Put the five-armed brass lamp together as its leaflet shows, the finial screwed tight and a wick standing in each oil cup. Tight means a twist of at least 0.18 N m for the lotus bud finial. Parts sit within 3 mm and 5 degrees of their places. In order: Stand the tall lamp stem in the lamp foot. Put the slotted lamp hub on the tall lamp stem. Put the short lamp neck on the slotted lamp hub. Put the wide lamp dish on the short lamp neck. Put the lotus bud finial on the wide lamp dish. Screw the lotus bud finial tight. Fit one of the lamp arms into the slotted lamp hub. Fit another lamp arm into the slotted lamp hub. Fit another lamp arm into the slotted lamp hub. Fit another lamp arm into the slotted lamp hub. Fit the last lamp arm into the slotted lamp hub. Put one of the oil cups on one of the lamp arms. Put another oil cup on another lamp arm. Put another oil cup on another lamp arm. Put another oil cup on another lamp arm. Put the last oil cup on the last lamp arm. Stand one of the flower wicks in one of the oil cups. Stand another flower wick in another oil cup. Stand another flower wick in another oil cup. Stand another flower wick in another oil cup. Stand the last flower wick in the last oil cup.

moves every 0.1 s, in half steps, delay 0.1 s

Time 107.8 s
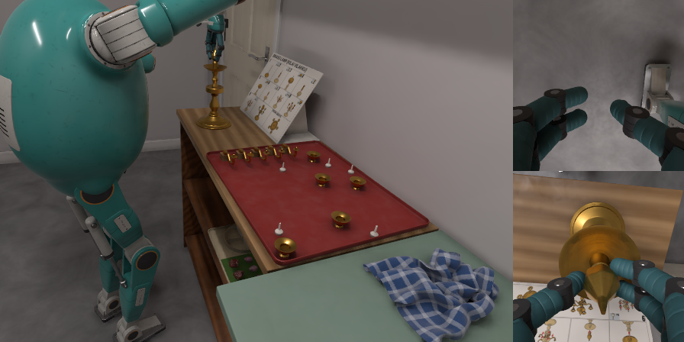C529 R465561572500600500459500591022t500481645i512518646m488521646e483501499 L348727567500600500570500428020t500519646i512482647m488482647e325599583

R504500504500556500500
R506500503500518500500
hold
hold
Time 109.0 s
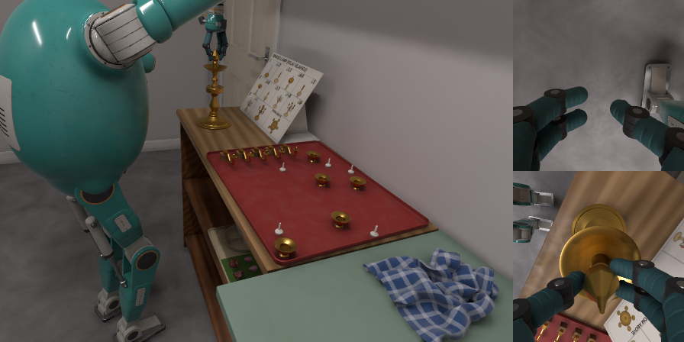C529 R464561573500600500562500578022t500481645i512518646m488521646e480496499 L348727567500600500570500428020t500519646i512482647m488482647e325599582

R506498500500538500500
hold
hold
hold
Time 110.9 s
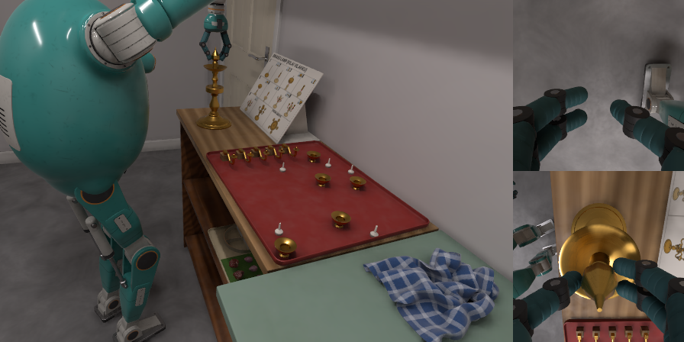C529 R465561573501600500590499544030t500476645i512521646m488524646e478493499 L348727567500600500570500428020t500519646i512482647m488482647e325599582

Rt500497500
hold
hold
hold
R500476500
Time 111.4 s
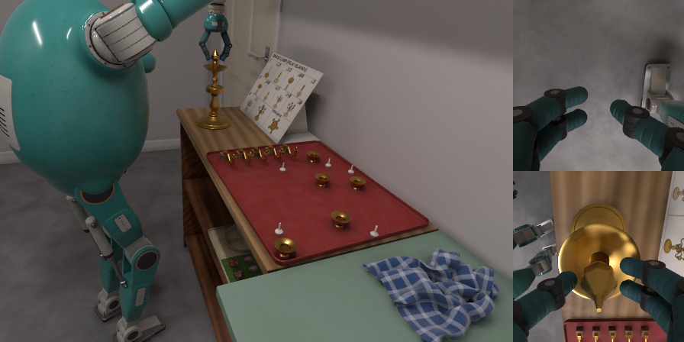C529 R465561573501600500590499544038t500472645i512527646m488527646e478493499 L348727567500600500570500428020t500519646i512482647m488482647e325599582

R500452500t500499500i500501500m500501500
R500434497500498500500e485472493
R503434494500492500500e487472490
R510462482501480499500e508482479
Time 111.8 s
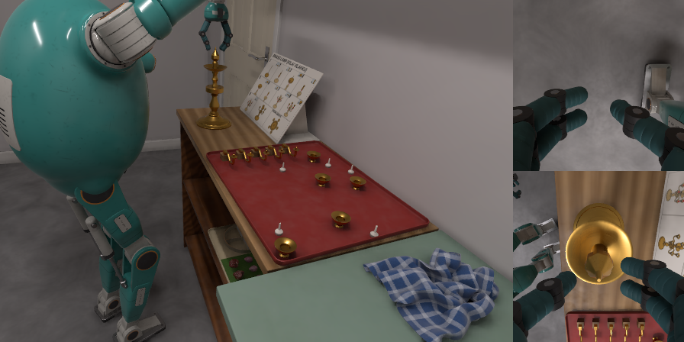C529 R465550572501600500589499545040t500471645i512528646m488528647e477490498 L348727567500600500570500428020t500519646i512482647m488482647e325599582

R519500465503466500500t500501500e532496464
R532526447504450499500t500504499i500497499m500497499e551506443
R541542433507436499500t500501500i500498500m500498500e562516429
R543552426506428500500t500503500i500498500m500497500e567526419
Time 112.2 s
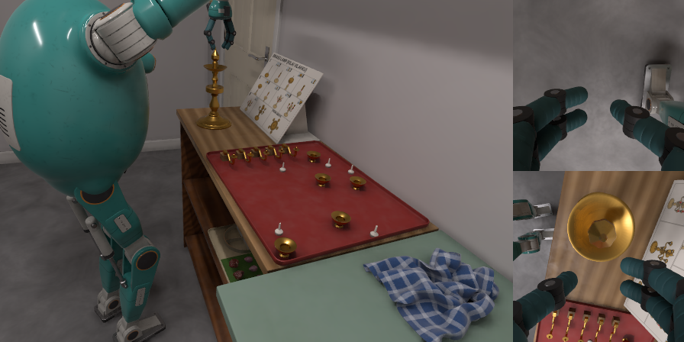C529 R471551563501600503571497570037t500473645i512527646m488527646e482488490 L348727567500600500570500428020t500519646i512482647m488482647e325599583

R545552423506426500500t500500501m500499501e563534418
R545552423507426502500t500503500i500498500m500498500e556538416
R546550423506424503500t500501500i500501500m500500501e547540416
R546556423503424503500t500500499i500499501m500499500e541546422
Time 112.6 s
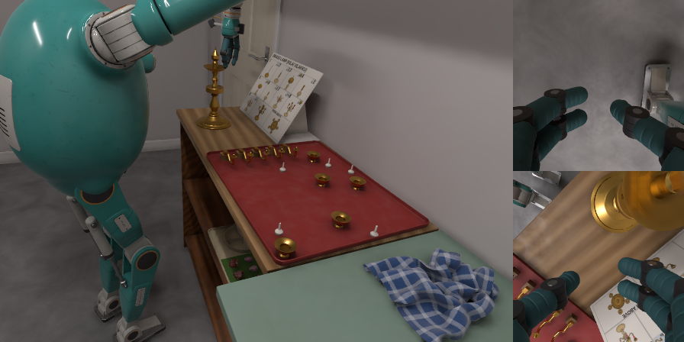C529 R480563546496600507522494597033t500475646i512525646m488525647e496495471 L348727567500600500570500428020t500519646i512482647m488482647e325598583

R544554425506424503500t500501500i500501501e533544424
R537552423504424504500t500500501i500498500e526540426
R529552420501424504500t500499501i500499500e517536431
R519554418501424504500t500503499i500496499m500496499e511534437
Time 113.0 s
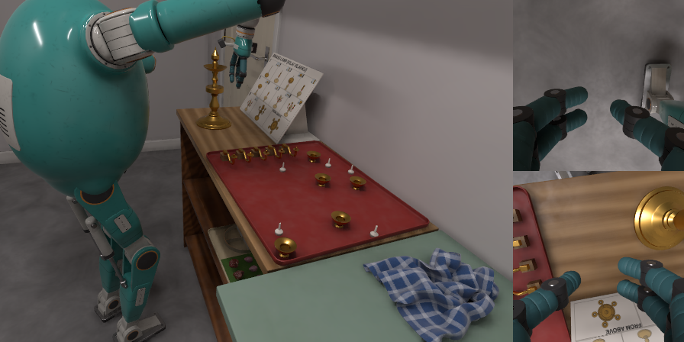C529 R489575529488599505465491593033t500475646i512525647m488524647e504504454 L348727567500600500570500428020t500519646i512482647m488482647e325599583

R510552415501424504500t500501500i500499500m500499500e507528438
R502556412498424504500t500505499i500497500m500498500e504528444
R498552414498424504500t500501500e501524449
R496550415498424504500t500503499i500497499m500497499e497518453
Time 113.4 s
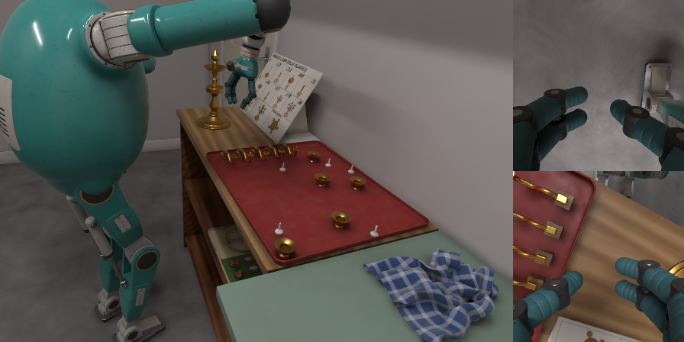C529 R490586510483599497420488558028t500478645i512523647m488522647e506512440 L348727567500600500570500428020t500519646i512482647m488482647e325599583

R493556412496424504500t500500501i500499500m500499500e497520459
R495552414496424504500e494516459
R495554414496424504500t500499500i500501500e494516462
R495548422494430503500t500501500i500499500m500499500
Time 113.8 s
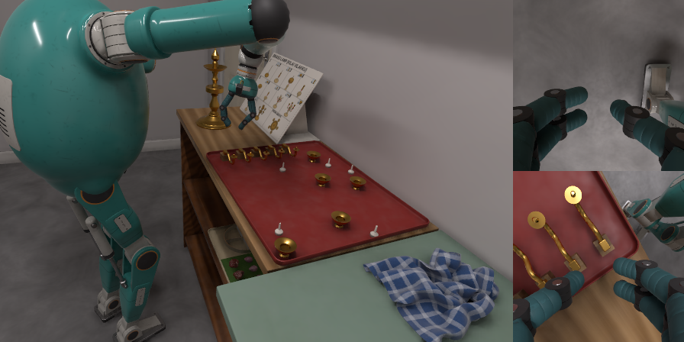C529 R489598490484598485401485505026t500478646i512521646m488521646e505516429 L348727567500600500570500428020t500519646i512482647m488482647e325599582

R494544431494440503500
R497530450497456500500
R496520467497472500500
R499508484497486500500t500499500
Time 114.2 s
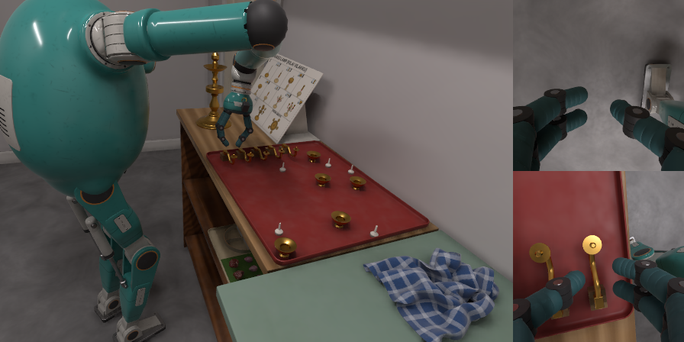C529 R488606476490597477408483466024t500479646i512520646m488520646e504518423 L348727567500600500570500428020t500519646i512482647m488482647e325599583

R500502497
hold
hold
R501516499501502499500
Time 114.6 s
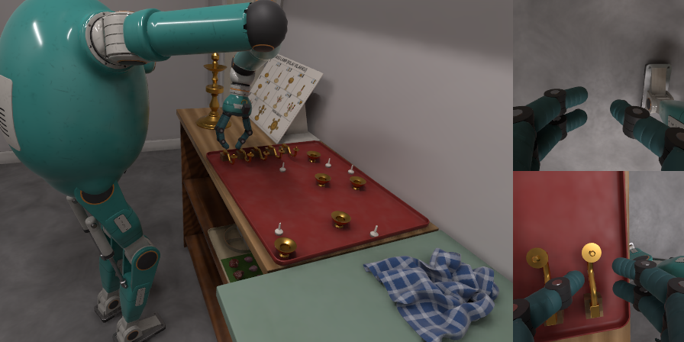C529 R488607475491597475409482463025t500478646i512520646m488520646e503519422 L348727567500600500570500428020t500519646i512482647m488482647e325599583

R504532496
R503544497
R501548499
R500544500
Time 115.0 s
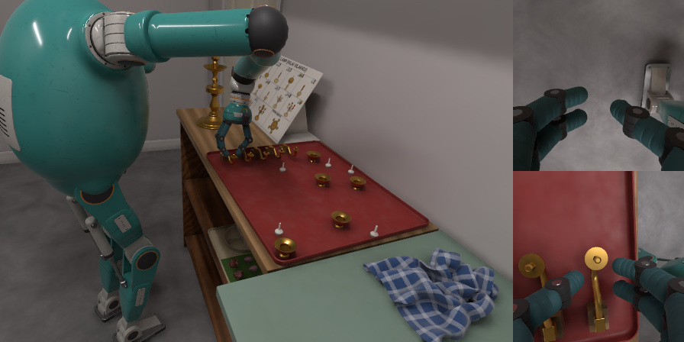C529 R489615475491597476409483463025t500478646i512520646m488520646e504521423 L348727567500600500570500428020t500519646i512482647m488482647e325599583

R500536500
R500520500
R500506500
hold
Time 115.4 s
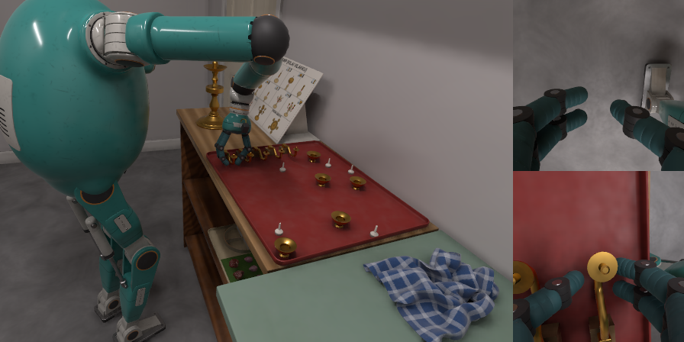C529 R489621475492597476409483463025t500478646i512520646m488520646e506525426 L348727567500600500570500428020t500519646i512482647m488482647e325599583

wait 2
R500500500499502499500
Rt500506500i500496500m500496500
hold
Rt500506500i500496500m500496500
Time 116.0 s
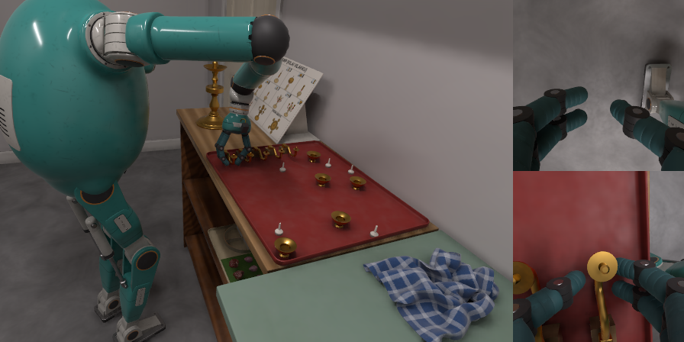C529 R489621475492597476408483464021t500481646i512519646m488519646e506525426 L348727567500600500570500428020t500519646i512482647m488482647e325599583

Rt500506500i500496500m500496500
Rt500506500i500496500m500496500
Rt500506500i500496500m500496500
Rt500506500i500495500m500495500
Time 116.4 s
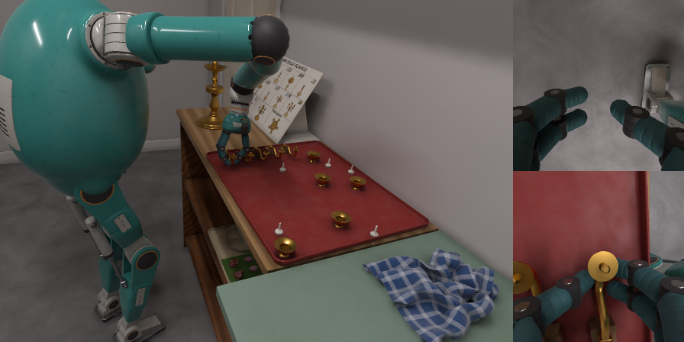C529 R489621475492597476408483464009t500488646i512514646m488514646e506525426 L348727567500600500570500428020t500519646i512482647m488482647e325599583

Rt500503500i500495500
R500502500503500500500t500502499i500499500m500499500
R500502500506500500500t500508496i500496498m500496498
R499502499507500499500t500514493i500491496m500491496
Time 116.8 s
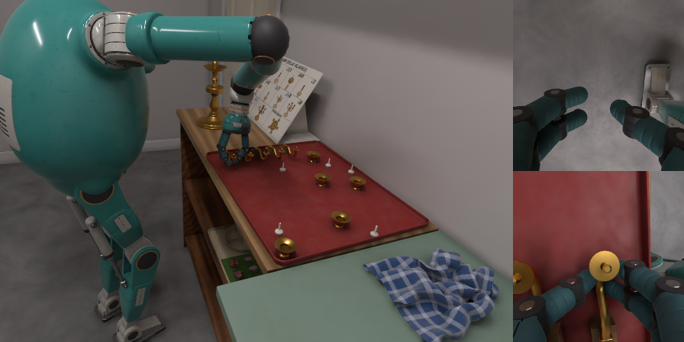C529 R489621475492597477408484464005t500490646i512512647m488512647e506525425 L348727567500600500570500428020t500519646i512482647m488482647e325599583

R500500497507500502500t500517491i500488494m500488494
R501498499506500503500t500516492m500488495
R500496500i500488495
R500494500
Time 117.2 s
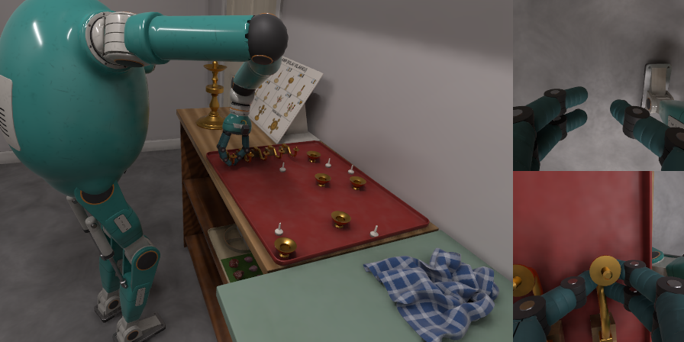C529 R489621475491598481408485463003t500492645i512511646m488511646e505525422 L348727567500600500570500428020t500519646i512482647m488482647e325599583

R500492500
R500490500
R500488500
R500488500
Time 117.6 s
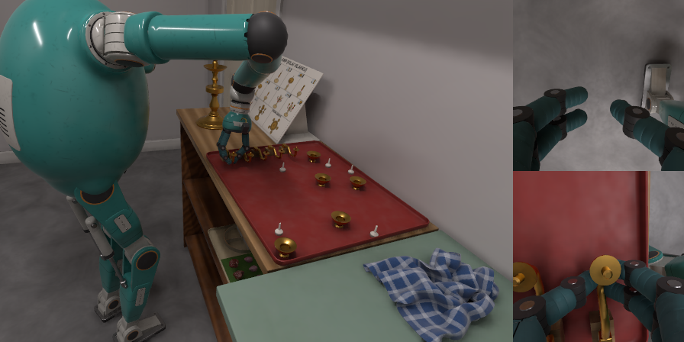C529 R489619475491598481408485463003t500492645i512512646m488511646e504524422 L348727567500600500570500428020t500519646i512482647m488482647e325599583

R500488500
R500488500
R500488500
R500490500e499488501
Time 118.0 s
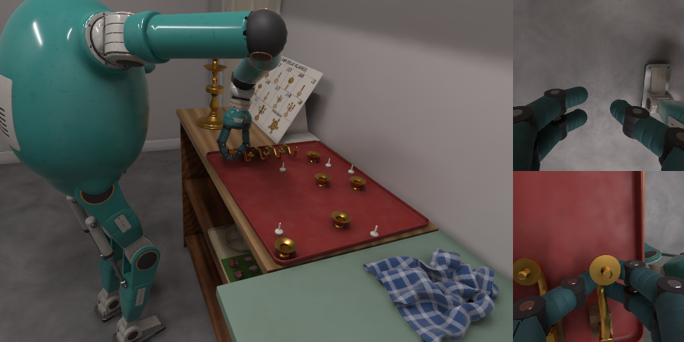C529 R489616475491598481408485463003t500492645i512512646m488511646e504523421 L348727567500600500570500428020t500519646i512482647m488482647e325599583

R500490500
R499492501
hold
R500500500
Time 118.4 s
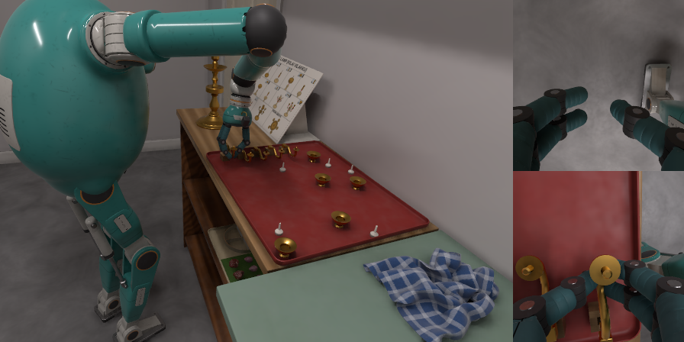C529 R489615475491598481408485463003t500492645i512512646m488511646e503521421 L348727567500600500570500428020t500519646i512482647m488482647e325599583

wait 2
R500504500497500500500
R500510500
R500512500497500500500
R500512500
R500512500497500500500
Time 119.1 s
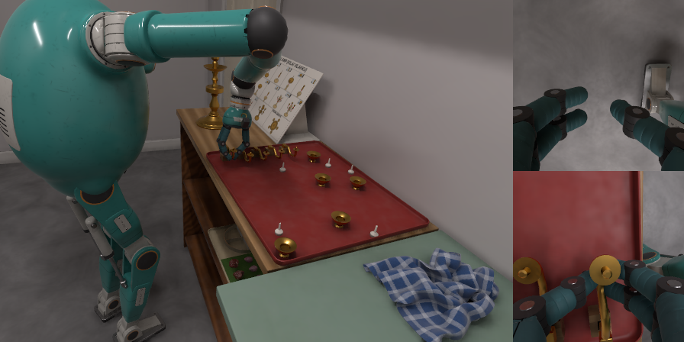C529 R489616475491597480408484463003t500492645i512512646m488511646e504522422 L348727567500600500570500428020t500519646i512482647m488482647e325599583

R500510500
R500510500497500500500
R500512500496500498500
R500512500
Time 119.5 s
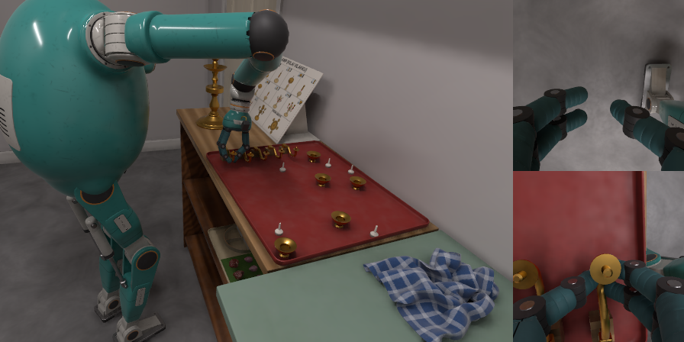C529 R489619475491597478408483464003t500492645i512512646m488511646e505523424 L348727567500600500570500428020t500519646i512482647m488482647e325599583

R500510500497500500500t500511495i500491497m500491497
Rt500504498i500497499m500497499
R500502500t500499500i500501500m500501500
R500500500t500498500i500502500m500502500
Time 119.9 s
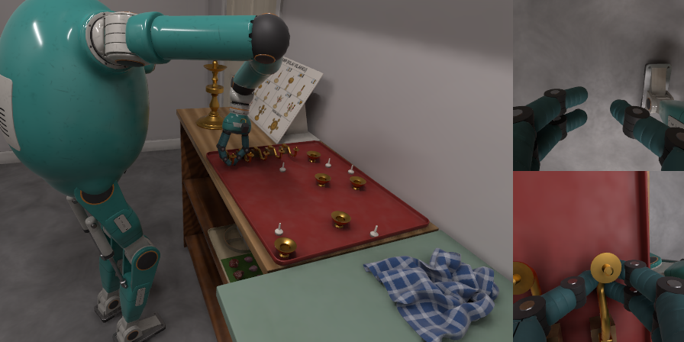C529 R489621475492597476408483464004t500491645i512512647m488512646e506525426 L348727567500600500570500428020t500519646i512482647m488482647e325599583

Rt500497500i500503500m500503500
Rt500496500i500504500m500504500
Rt500489500i500508500m500508500
Ri500505500m500506500
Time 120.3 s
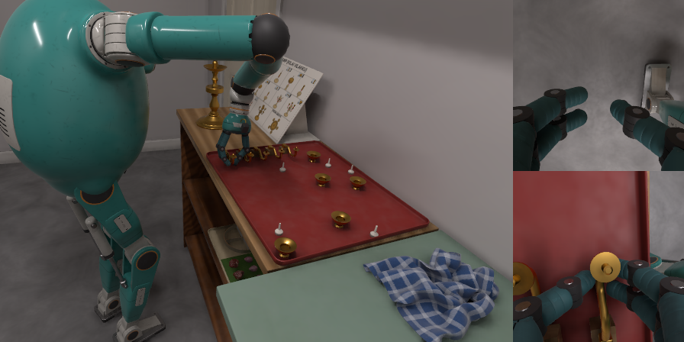C529 R489621475492597476408483464011t500488646i512515647m488515646e506525426 L348727567500600500570500428020t500519646i512482647m488482647e325599583

hold
Ri500501500
Rt500500499i500499500m500499500
Rt500501500i500499500m500499500
hold
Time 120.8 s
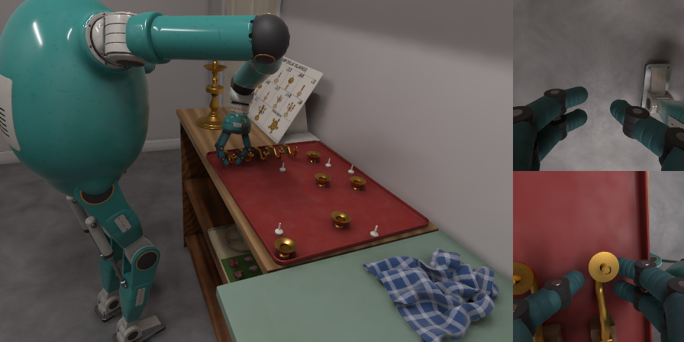C529 R489621475492597476408483464024t500479645i512520647m488520646e506525426 L348727567500600500570500428020t500519646i512482647m488482647e325599583

Ri500501500
Ri500501500
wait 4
R497500500t500505500i500495500m500495500
hold
R500500500t500505500i500495500m500495500
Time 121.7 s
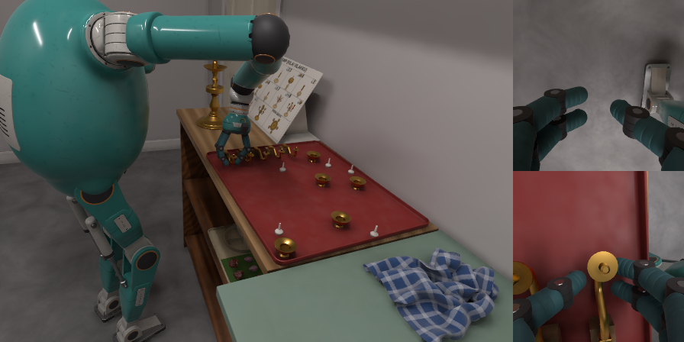C529 R489621475492597476408483464019t500482646i512518647m488518647e506525426 L348727567500600500570500428020t500519646i512482647m488482647e325599583

Rt500505500i500495500m500495500
Rt500505500i500495500m500495500
Rt500505500i500495500m500495500
Rt500505500i500495500m500495500
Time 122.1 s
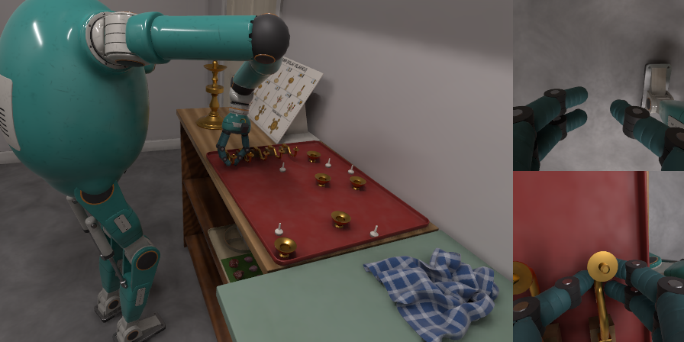C529 R489621475492597476408483464008t500488646i512512647m488512647e506525426 L348727567500600500570500428020t500519646i512482647m488482647e325599583

Rt500500499i500494500m500499500
R500500500503502500500t500504498i500497498m500497498
R500500500506502500500t500510495i500493496m500493496
R500500500508500500500t500517492i500490495m500489495
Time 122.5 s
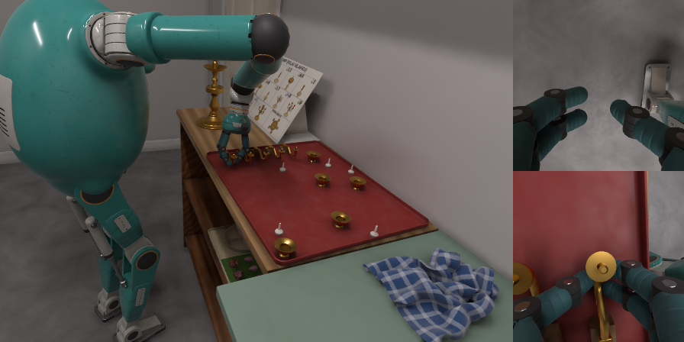C529 R489621475491597477408484465005t500488646i512510647m488510646e506525426 L348727567500600500570500428020t500519646i512482647m488482647e325599583

R501500499508498500500t500517492i500489495m500488495
R499498499507500502500
R499496499t500515493
R500494500
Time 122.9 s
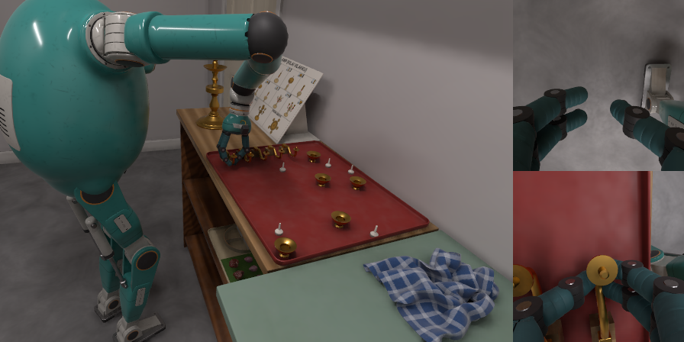C529 R489621475491598482408485464003t500490645i512509646m488510646e504524422 L348727567500600500570500428020t500519646i512482647m488482647e325599583

R500492500
R500490500
R500488500
R500488500
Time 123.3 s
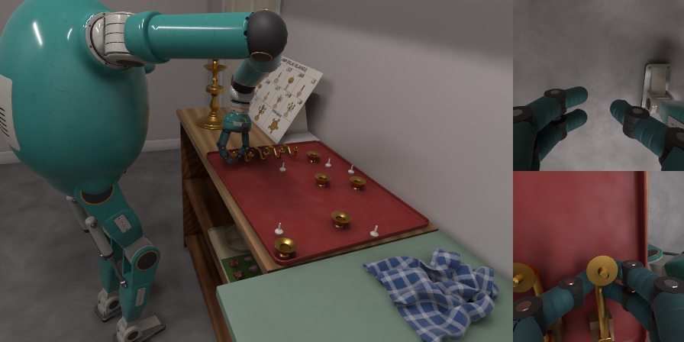C529 R489619475491598482408485464003t500490645i512509646m488510646e504523421 L348727567500600500570500428020t500519646i512482647m488482647e325599583

R500488500
R500488500497500500500
R499488501
R499490501
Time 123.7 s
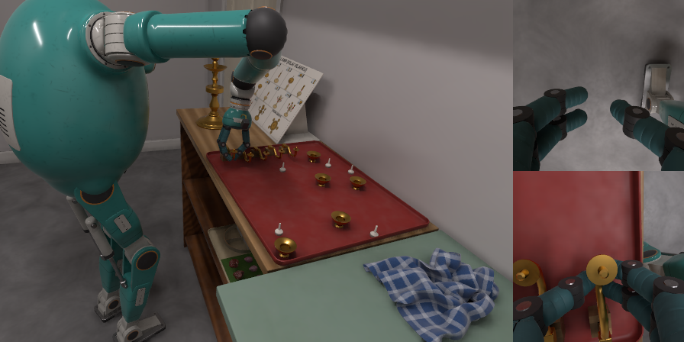C529 R489616475491598481408485464003t500490645i512509646m488510646e504522421 L348727567500600500570500428020t500519646i512482647m488482647e325599583

R500490500
hold
R500496500
hold
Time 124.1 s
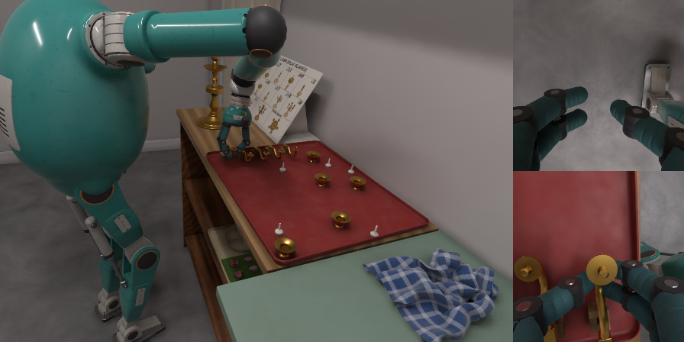C529 R489615475491598481408485464003t500490645i512509646m488510646e503521421 L348727567500600500570500428020t500519646i512482647m488482647e325599583

R500500500
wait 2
R501480504500506500500
R504462510500516500500
R511460529500534500500
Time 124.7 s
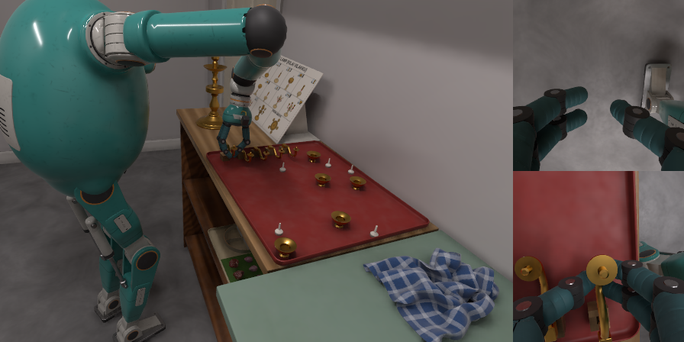C529 R489613475491598481407484466003t500490645i512509646m488510646e503520420 L348727567500600500570500428020t500519646i512482647m488482647e325599583

R519468551500552500500
R525472570499566501500
R528476578499574501500e514496550
R529478583499576501500e513494551
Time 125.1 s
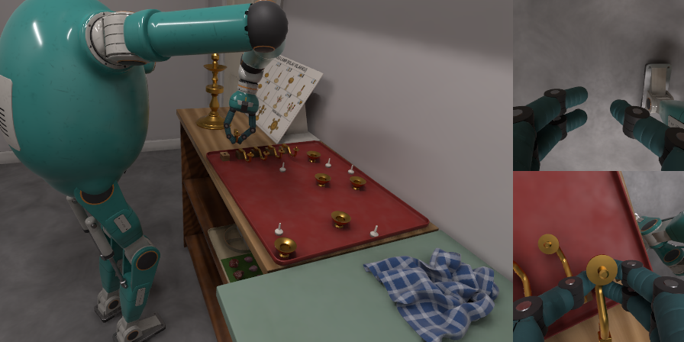C529 R492605485485598485401485502003t500490645i512509646m488510646e504519425 L348727567500600500570500428020t500519646i512482647m488482647e325599583

R529476583499576501500
R529476583499576501500
R528478581499576501500
R528476581500576500500
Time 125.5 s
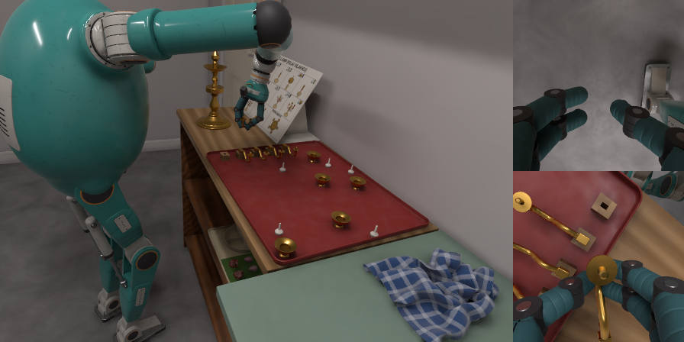C529 R499600504478598495419485556003t500490645i512509646m488510646e507519436 L348727567500600500570500428020t500519646i512482647m488482647e325599583

R528476581500576500500e503492547
R528476581499576501500e500490550
R528476581500576503500e499492551
R528476581500576503500e498492549
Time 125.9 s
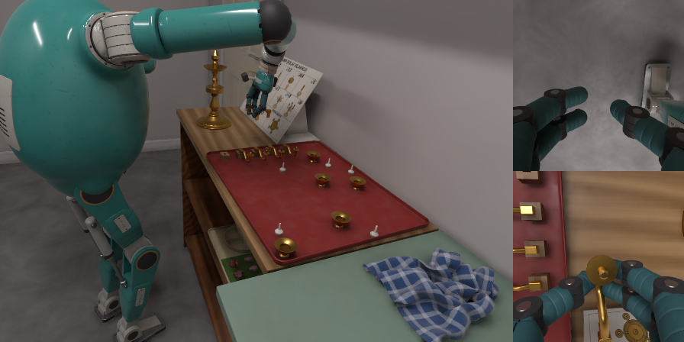C529 R505595522479598506464486592003t500490645i512509646m488510646e508518447 L348727567500600500570500428020t500519646i512482647m488482647e325599583

R527480580500578503500e496492554
R528478581500578503500e493490554
R528474581501576501500e489488558
R525478581500576503500e486490563
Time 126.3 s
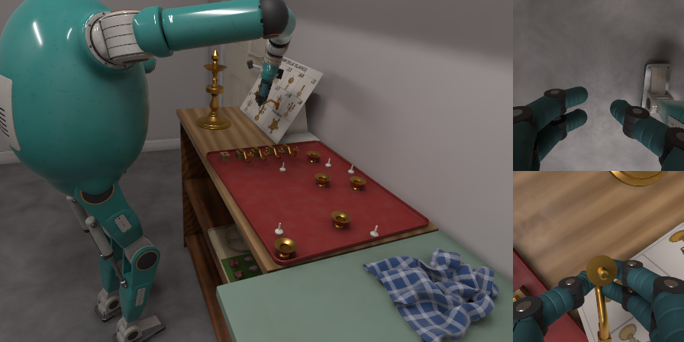C529 R511590541484597517522486597003t500490645i512509646m488510646e507516459 L348727567500600500570500428020t500519646i512482647m488482647e325599583

R527476583501576501500e482488568
R525480581500576503500e479490573
R522476581501576501500
R513480577500576500500
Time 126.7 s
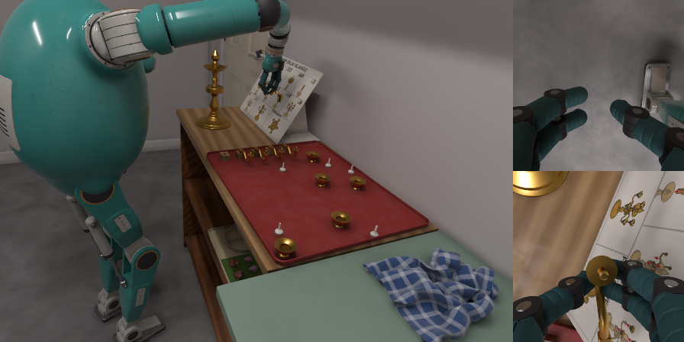C529 R517585559495597523572487569003t500490645i512509646m488510646e503514474 L348727567500600500570500428020t500519646i512482647m488482647e325599582

R499482568501576501500
R475488557501576501500
R455492549501578501500e456472556
R435494540501578501500e452464551
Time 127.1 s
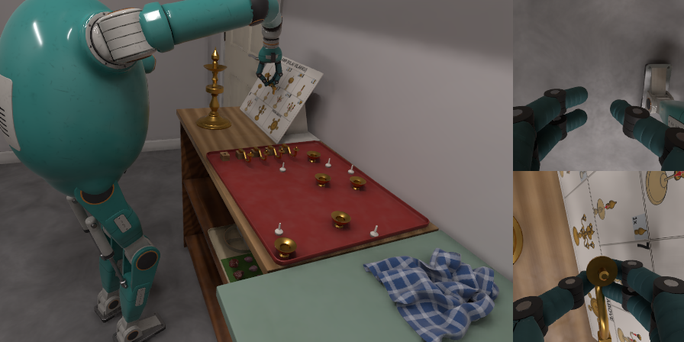C529 R517582575509597522598487518003t500490645i512509646m488510646e495512489 L348727567500600500570500428020t500519646i512482647m488482647e325599583

R419496531501576501500e449466548
R412502526500576500500e444472551
R412500524500576500500e438478554
R416504522500572503500e438488554
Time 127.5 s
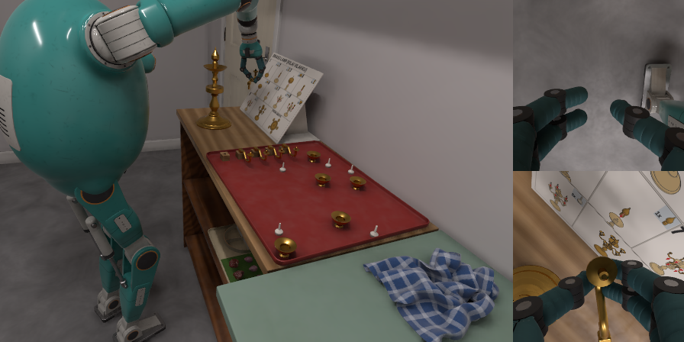C529 R501580582521597515591487461003t500490645i512509646m488510646e483505501 L348727567500600500570500428020t500519646i512482647m488482647e325598582

R426498521501564501500
R446500516500548500500
R467498509500530500500
R484500504500514500500
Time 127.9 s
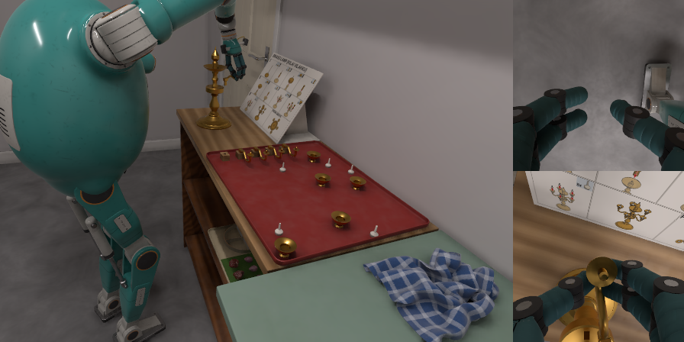C529 R485581586526596505563487423003t500490645i512509646m488510646e471503511 L348727567500600500570500428020t500519646i512482647m488482647e325599583

hold
hold
R500500500500500503500
hold
